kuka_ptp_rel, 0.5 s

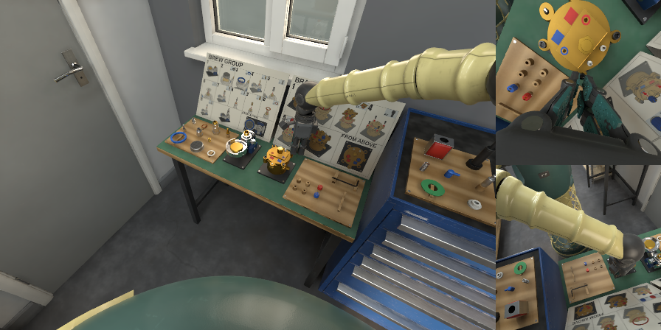R joints 109 -2 48 78 123 56 -48, 788 171 842, 0 0 -100, 94 34 0, 8. Torso joints 625. Camera 120 36 1472, 60 31 -74, 46 -89 0

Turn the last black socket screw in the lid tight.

PTP_REL {A1 -3.15, A2 2.01, A3 5.05, A4 -1.46, A5 -5.44, A6 3.93, A7 -20.66}
GRIP(23.5)
